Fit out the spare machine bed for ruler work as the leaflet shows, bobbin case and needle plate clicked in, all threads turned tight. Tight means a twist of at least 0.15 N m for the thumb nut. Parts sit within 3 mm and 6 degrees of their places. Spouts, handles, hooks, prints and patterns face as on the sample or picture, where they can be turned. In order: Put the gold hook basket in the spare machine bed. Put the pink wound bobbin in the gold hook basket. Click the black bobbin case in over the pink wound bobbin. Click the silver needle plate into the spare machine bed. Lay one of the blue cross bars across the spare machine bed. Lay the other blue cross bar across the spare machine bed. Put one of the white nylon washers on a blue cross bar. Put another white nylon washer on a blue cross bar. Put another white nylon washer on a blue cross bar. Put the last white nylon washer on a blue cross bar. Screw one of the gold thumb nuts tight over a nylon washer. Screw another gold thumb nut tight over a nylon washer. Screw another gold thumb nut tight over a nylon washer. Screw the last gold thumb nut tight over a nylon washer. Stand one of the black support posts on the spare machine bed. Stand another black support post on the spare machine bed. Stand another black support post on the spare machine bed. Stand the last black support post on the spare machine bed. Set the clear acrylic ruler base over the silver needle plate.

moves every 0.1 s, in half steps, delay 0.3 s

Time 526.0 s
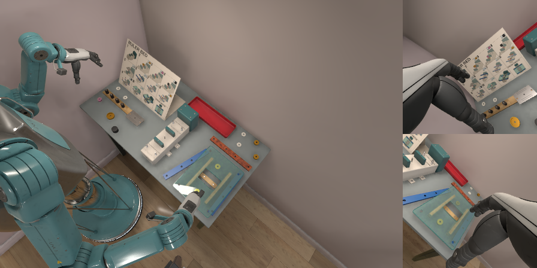C563 R506712279500600500557500582096t515488623i521606624m504606625e429679235 L399681405500600500444500417096t515512623i521394624m504394625e343688368

hold
B500497501
B498488502
B496475505
B495463507
B494453509
B493446510
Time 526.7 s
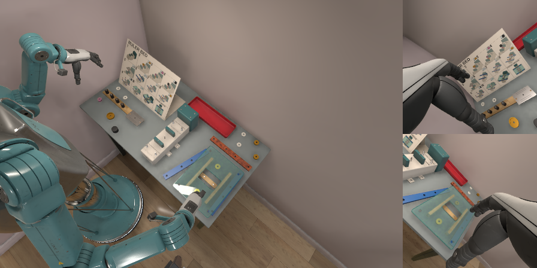C563 R508712278500600500556500583096t515488623i521606624m504606625e431679234 L401681404500600500444500417096t515512623i521394624m504394625e344688367

B492441512
B492439512
B492438512
B492441512
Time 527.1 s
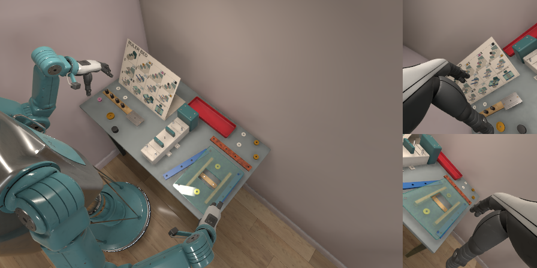C563 R529712266500600500553500585096t515488623i521606624m504606625e454679218 L417681387500600500447500415096t515512623i521394624m504394625e362688348

B493446511
B494454509
B495463507
B496474505
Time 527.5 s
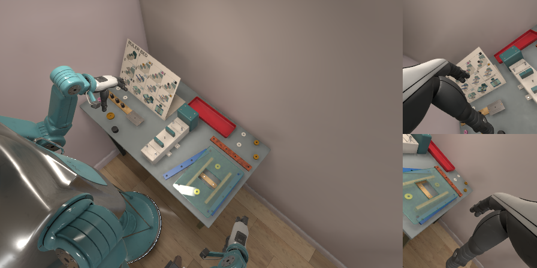C563 R550712254500600500550500587096t515488623i521606624m504606625e477679204 L434681371500600500450500413096t515512623i521394624m504394625e380688331

B498486503
hold
hold
hold
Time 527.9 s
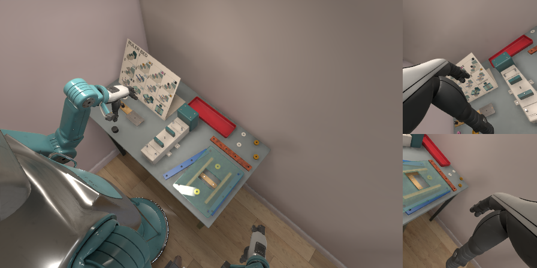C563 R560712248500600500549500587096t515488623i521606624m504606625e487679198 L443681364500600500451500413096t515512623i521394624m504394625e389688323

hold
hold
hold
hold
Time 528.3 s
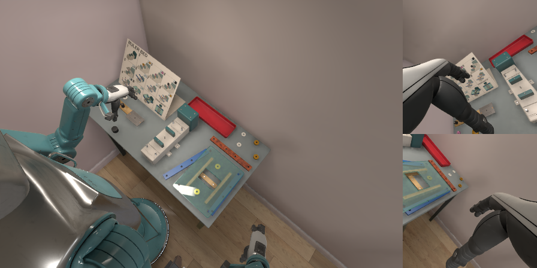C563 R560712249500600500549500587096t515488623i521606624m504606625e488679198 L442681365500600500451500413096t515512623i521394624m504394625e389688323

hold
R500506500 L500506500
R500516500e502506491 L500516500e504516496
R500528500e505516486 L500528500e507530495
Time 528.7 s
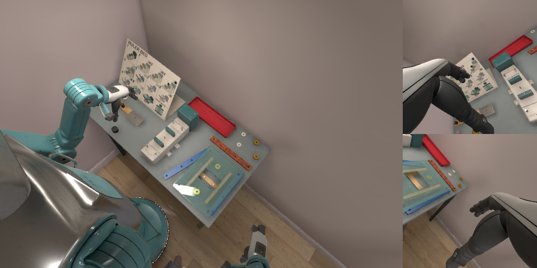C563 R560712249500600500549500587096t515488623i521606624m504606625e488679198 L442681364500600500451500413096t515512623i521394624m504394625e389688323

R500538500e505526486 L500538500e508540497
R501546501e504532490 L501546501e504544493
R500552500e501534493 L500552500e501548490
R499550499e500536494 L500550500e500548492
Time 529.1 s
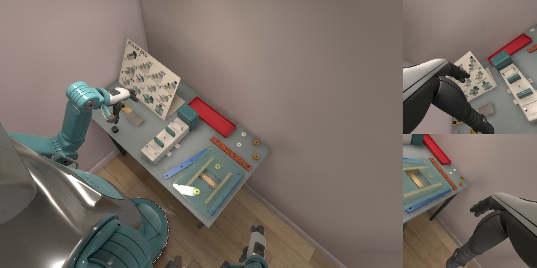C563 R560717249500600500549500587096t515488623i521606624m504606625e488680196 L442685364500600500451500413096t515512623i521394624m504394625e390691322

R500546500e501536496 L500546500e504546496
R500542500e501536496 L500544500e504544498
R500542500e501536496 L500544500e504544498
R500542500e501536496 L500544500e505544497
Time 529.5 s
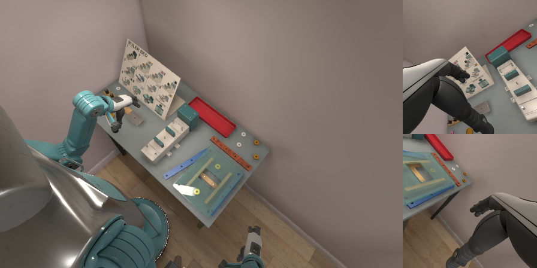C563 R560727249500600500549500587096t515488623i521606624m504606625e488688194 L442696364500600500451500413096t515512623i521394624m504394625e390701320

R500544500e503536497 L500544500e507544495
R500544500e503536497 L500544500e507544495
R500544500e503536497 L501546501499500501500e507544498
R500542500e501536499 L501546501e506544500
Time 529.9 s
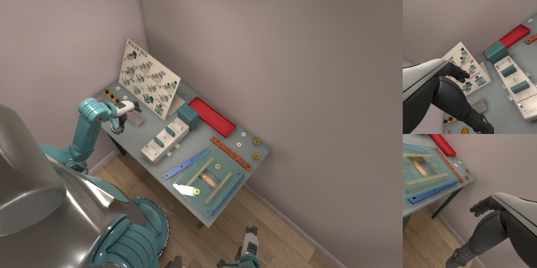C563 R560738249500600500549500587096t515488623i521606624m504606625e488697193 L442707364500600500451500413096t515512623i521394624m504394625e391713319

R500540500e501534499 L500546503497500500500e504544501
R500540500e503534497 L500550503497500500500e501544501
R500542500e503534497 L502554504e500546503
R500544500e501534499 L503554503497500503500e502546504
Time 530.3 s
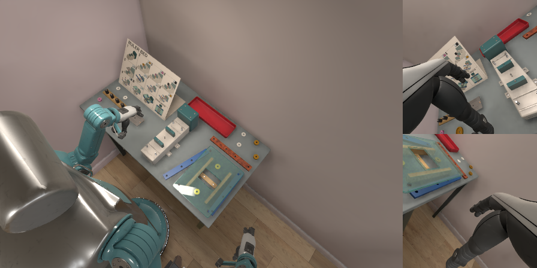C563 R560747249500600500549500587096t515488623i521606624m504606625e488705193 L442716365499600499451499413096t515512623i521394624m504394625e392723319

R500542500e501532499 L501550501e503544503
R500534500e501530496 L501542501499500501500e506542505
R500524500e503524494 L501530501497500500500e510536509
Re503510494 L501516501e507520507
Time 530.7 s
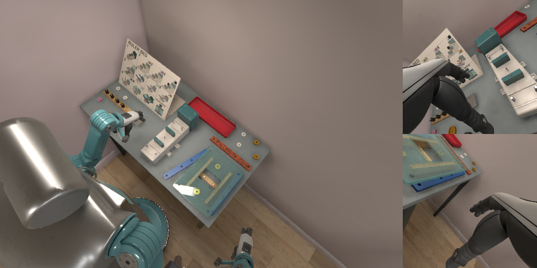C563 R560755249500600500549500587096t515488623i521606624m504606625e489710192 L443726365498600497451496413096t515512623i521394624m504394625e392730319

hold
hold
hold
hold
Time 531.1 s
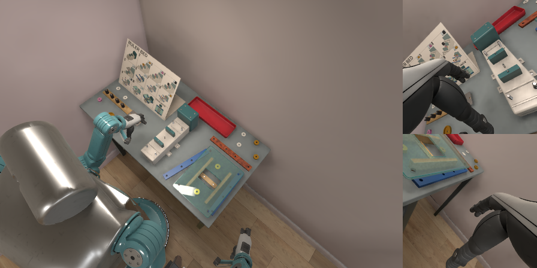C563 R560758249500600500549500587096t515488623i521606624m504606625e489715191 L443731365498600496451495413096t515512623i521394624m504394625e394737320

R500502500
hold
Li499500500m500510500
Li497500500m500534493
Li495500500m501555471
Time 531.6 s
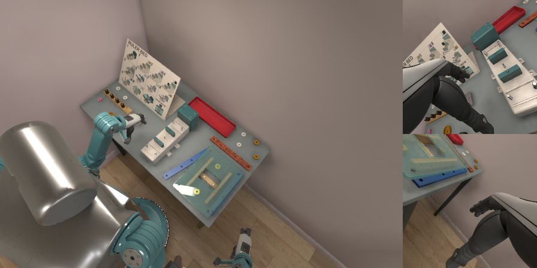C563 R560759249500600500549500587096t515488623i521606624m504606625e489714191 L443732365498600496451495413096t515512623i521394624m504394625e394737320

Li495500500m502549457
Lm502527461
hold
Lm500502492
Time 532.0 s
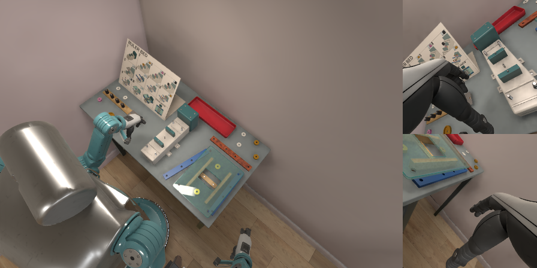C563 R560759249500600500549500587096t515488623i521606624m504606625e489715191 L443732365498600496451495413076t515512623i517395624m505448599e394737320

Lm500501495
hold
hold
hold
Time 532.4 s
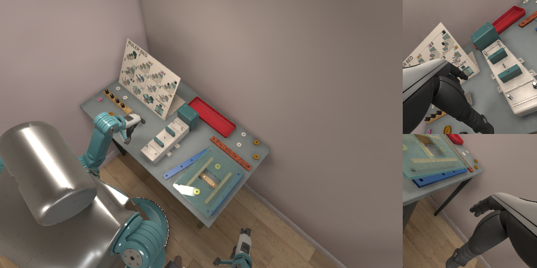C563 R560759249500600500549500587096t515488623i521606624m504606625e489715191 L443732365498600496451495413072t515512623i515395624m506456578e394737320

L484512515501512501500t500498501i500506502e464506522
L464526532503526500500t500493502i500513502e422510545
L446540548501538499500t500488501i500516498e383508559
L438548554501544499500t500488501i500512496e359494562
L434552559500548500500t500490500i500509489e356480551
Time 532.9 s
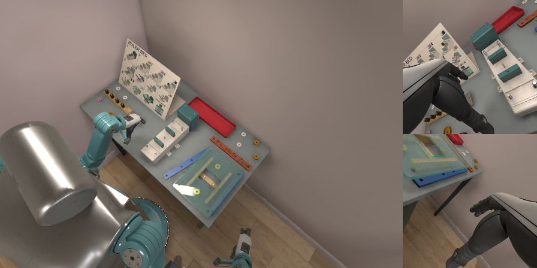C563 R560759249500600500549500587096t515488623i521606624m504606625e489715191 L442732366497600496449495414071t515512623i515396624m506457575e391737322

L433552560499550499500i500504492
L431552562500552497500t500498497i500504492
L431552562500552497500t500495493i500503494
L430552561500550497500t500493489
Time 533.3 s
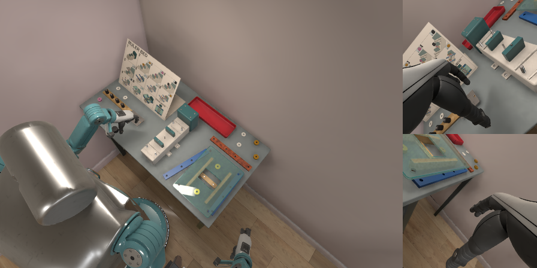C563 R560759249500600500549500587096t515488623i521606624m504606625e489714191 L427743379496600498422496437046t515497626i515416618m506457575e358735335

L431552562500550497500t500496493e453472525
L431552562500550497500t500496492e472472531
L434550562503550497500t500498499i500502500m500500499
L438546554501548499500t500495500i501506499m500500498
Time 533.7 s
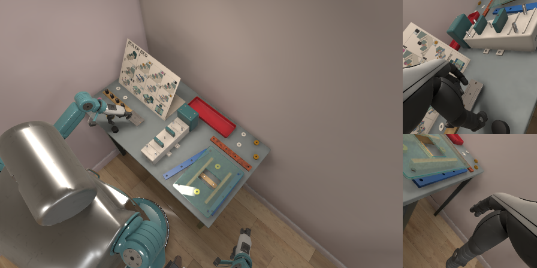C563 R560759249500600500549500587096t515488623i521606624m504606625e489714191 L415753391497600499406497466038t515491619i515420611m506457575e346730338

L445542550500542500500t500499496i500499500m500500499
L457534539500532500500t500497499i500501500
L468524527501524499500t500501496i499496500m500500501
L482512514
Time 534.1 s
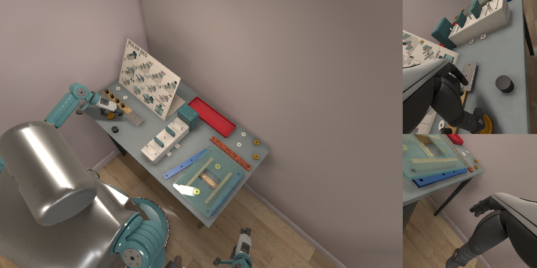C563 R560759249500600500549500587096t515488623i521606624m504606625e489715191 L401763403499600500400499501033t515487614i516422610m506457574e342724346

L493504505501504501500i500498500
L500502500
hold
hold
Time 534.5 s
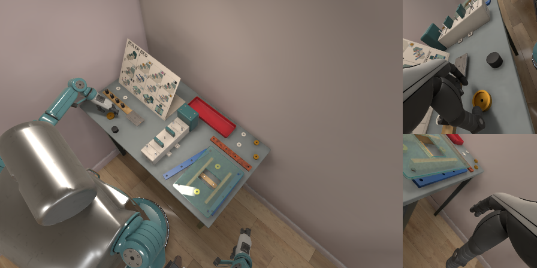C563 R560759249500600500549500587096t515488623i521606624m504606625e489715191 L394769410501600500402501518033t515486610i515420610m506457574e344720353

L500516500
L499530501497500500500
L500538500
L501536501
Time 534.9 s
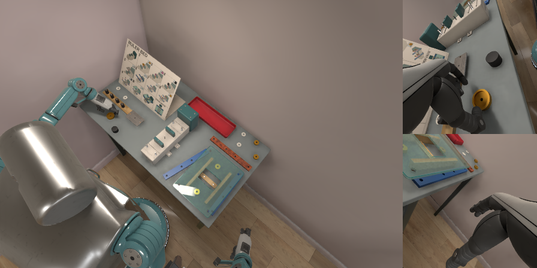C563 R560759249500600500549500587096t515488623i521606624m504606625e489715191 L393769410500600501402500519034t515487610i515419610m506457574e344720353

L500528500
L500520500
hold
hold
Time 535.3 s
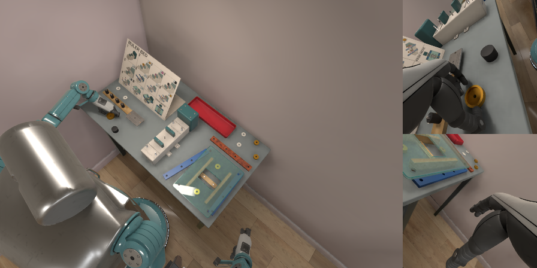C563 R560759249500600500549500587096t515488623i521606624m504606625e489715191 L393776410500600499402500519034t515487610i515419610m506457574e346721353

Li499500501
Lt499500501
hold
Lt501494498i501505498
hold
Li501505498
Li500504500
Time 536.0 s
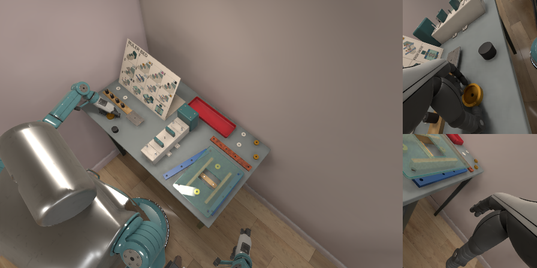C563 R560759249500600500549500587096t515488623i521606624m504606625e489715191 L393777410500600500402500519034t515487609i515420610m506457574e347721353

Lt501495499i501505500
Li501505500
Lt500501500i500501500
Lt499499500i500502500m500500499
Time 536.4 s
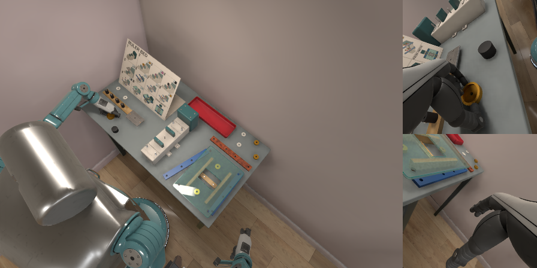C563 R560759249500600500549500587096t515488623i521606624m504606625e489715191 L394778410500600500402500519026t516482607i516425607m506457574e347721353

Lt500496499i501505499m500500497
Lt500494498i501506498
Lm500500497
Lt501494499i501507499m500500497
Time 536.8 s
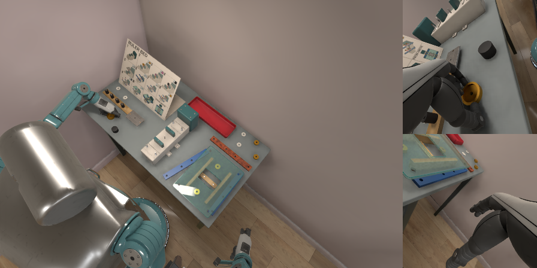C563 R560759249500600500549500587096t515488623i521606624m504606625e489715191 L394778410500600500402500519024t516481607i516426607m506457574e347722353

L500494500m500500497
L501480499m500500497
L516466491500504500500t500494499m500500497
L540458479500508500500
L566456468500514500500m501500497
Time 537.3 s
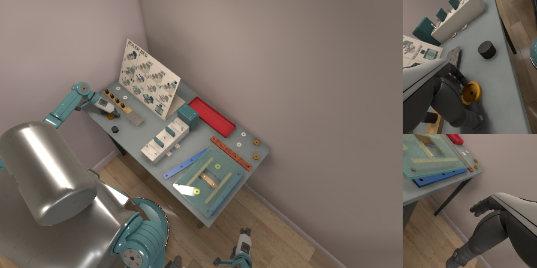C563 R560759249500600500549500587096t515488623i521606624m504606625e489715191 L394778410500600499402500519023t517480606i517427607m506457569e347721353

L584456460500516500500
L592458457500518500500
L595460454499518499500t500494498m500499498
L596462452499518499500
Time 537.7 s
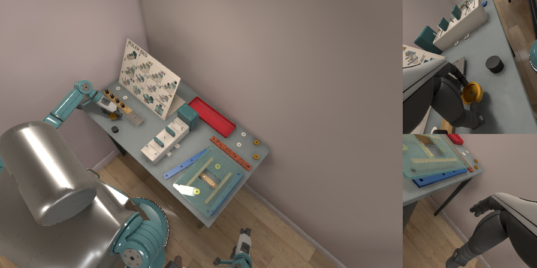C563 R560759249500600500549500587096t515488623i521606624m504606625e489715191 L404769405500600500403500526023t517480607i517428608m506456565e349722353

L596464452500518500500
L596466452500518500500
L596468452500518500500
L599468452500518497500
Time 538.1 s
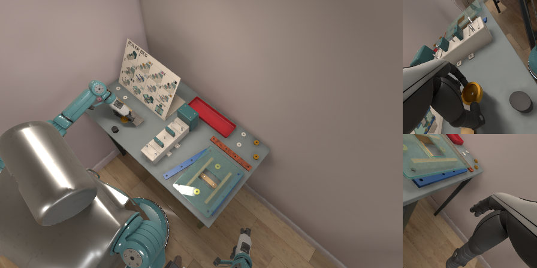C563 R560759249500600500549500587096t515488623i521606624m504606625e489715191 L421761396500600500407500537023t517480607i517427608m507456563e357723355

L599470452500518497500e580496504
L599474452499518499500
L601478450500518500500e578480508
L596484452500516500500e563466519
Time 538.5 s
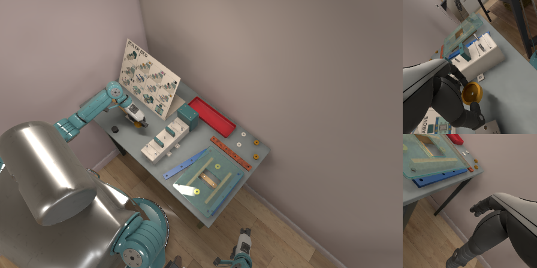C563 R560759249500600500549500587096t515488623i521606624m504606625e489715191 L445754385500600500414500550024t517480607i517427608m507456563e375722357

L587494457500514500500e558464517
L566508468499512499500e550476504
L543522479500510497500
L522524490
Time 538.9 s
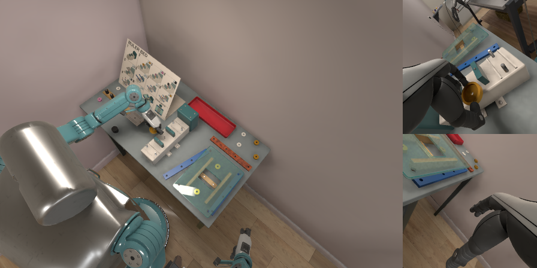C563 R560759249500600500549500587096t515488623i521606624m504606625e489715191 L465750375499600500421499561024t517480607i517427608m507456563e390716360

hold
hold
hold
hold
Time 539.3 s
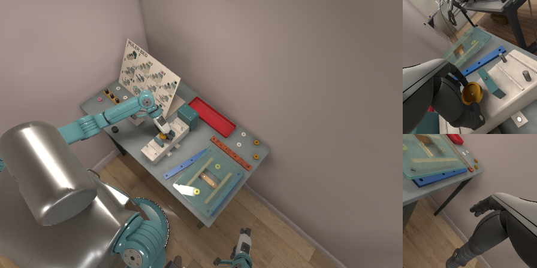C563 R560759249500600500549500587096t515488623i521606624m504606625e489715191 L473753371500600500424500565024t517480607i517427608m507456563e395715359

L500500500
L501502499
L501506499
L501510499
L501510499
L501510499
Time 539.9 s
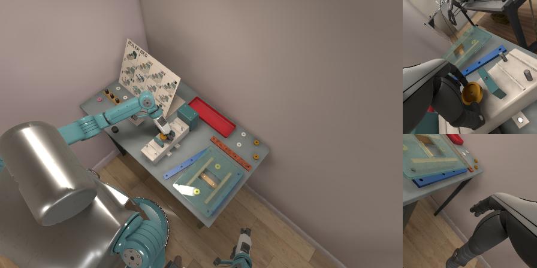C563 R560759249500600500549500587096t515488623i521606624m504606625e489715191 L474754371500600500424500565024t517480607i517427608m507456563e395716358

L500512500
L500512500
L500512500
L500512500
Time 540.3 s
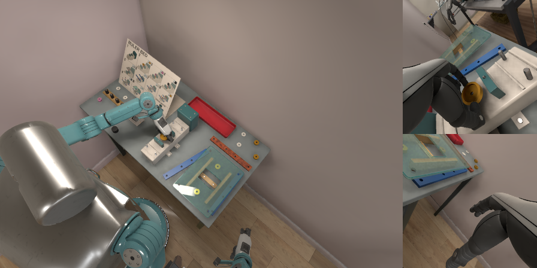C563 R560759249500600500549500587096t515488623i521606624m504606625e489715191 L474756371500600500424500565024t517480607i517427608m507456563e395716358

L500512500
L500510500501502501500
L500510500
L500510500
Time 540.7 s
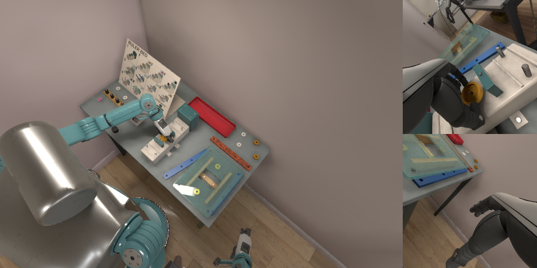C563 R560759249500600500549500587096t515488623i521606624m504606625e489715191 L474758371500600500424500565024t516480607i517427608m507456563e395717357

L500508500
hold
hold
L500500500
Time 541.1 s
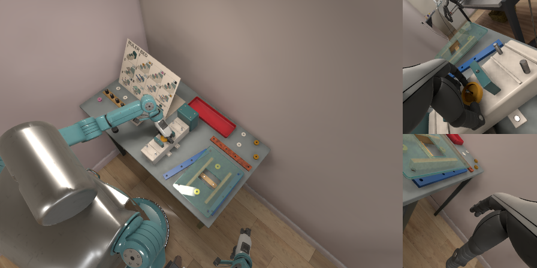C563 R560759249500600500549500587096t515488623i521606624m504606625e489715191 L474761371500600501425499566024t516480607i517427608m507456563e395717357

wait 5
Lt500497499i500503499
Lt500501500i500501500
Li500499500
Lt500502500i500498500
Lt499502500i500497500
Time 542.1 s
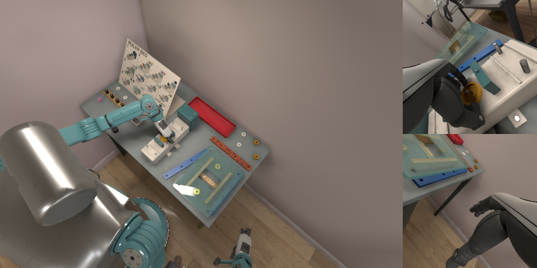C563 R560759249500600500549500587096t515488623i521606624m504606625e489715191 L474761371500600500425499566024t516480607i517427608m507456563e396717357

Lt499503500i500497500
Lt499506504i499493504m500501504
Lt499504503i498492504m500500506
Lm500500506
Lt500502501i498494503m499500506
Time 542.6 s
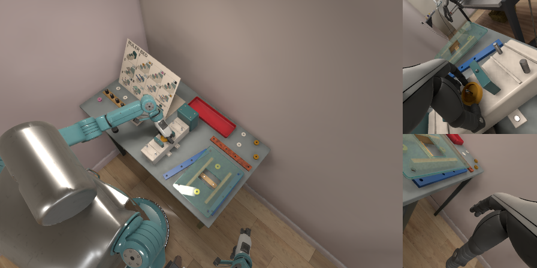C563 R560759249500600500549500587096t515488623i521606624m504606625e489715191 L474761371500600501425499566029t516483607i517424608m507456563e396717357

L499498501499498501500m499501505
L499482501m500500504
L492464506500488500500i499496501
L475452516500472500500t500499500i500501499m500500501
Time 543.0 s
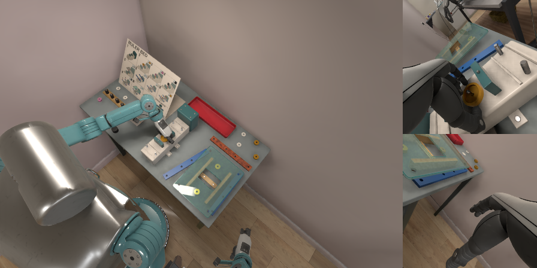C563 R560759249500600500549500587096t515488623i521606624m504606625e489715191 L474760371500600500424500566035t515487610i515419612m506456572e395717357

L452458530500456500500i501503498
L433472542500446500500i501504498
L422484551500442500500
L418496553499440501500
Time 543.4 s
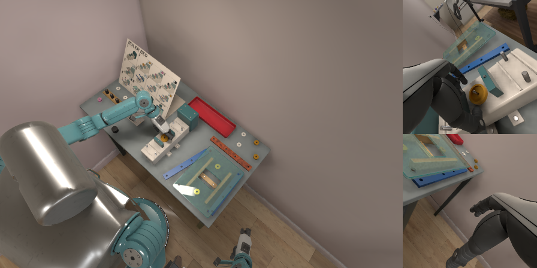C563 R560759249500600500549500587096t515488623i521606624m504606625e489715191 L469751374500600500414500551035t515487610i515417612m506456574e388718359

L415504553499440501500
L415508553500442500500
L417510554500442500500
L418514553500440500500
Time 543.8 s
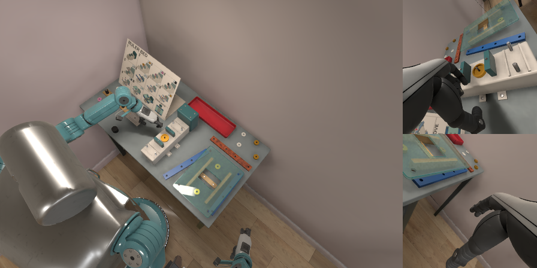C563 R560759249500600500549500587096t515488623i521606624m504606625e489715191 L454749384499600499401500515034t515486610i515419610m506457574e374722358

L418516553501440501500e446514468
L418516553500442503500
L418518553500442500500
L418518553500440500500
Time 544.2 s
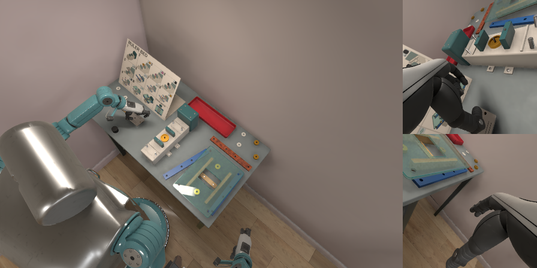C563 R560759249500600500549500587096t515488623i521606624m504606625e489715191 L436752395500600499404500472034t515486610i515419610m506457574e358725353

L416520551501440501500
L418520553501440501500
L419522551500440503500
L419524551499442501500
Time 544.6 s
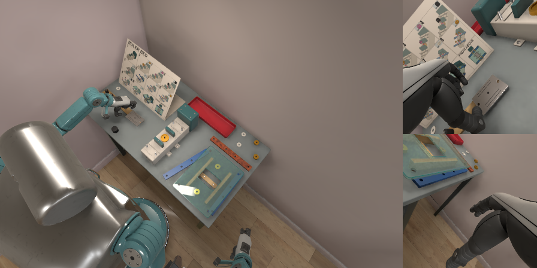C563 R560759249500600500549500587096t515488623i521606624m504606625e489715191 L419755406500600499425500434034t515486610i515419610m506457574e349727346

L419524551500442500500
L419524551501440501500
L419524551501440501500
L419524551501440501500
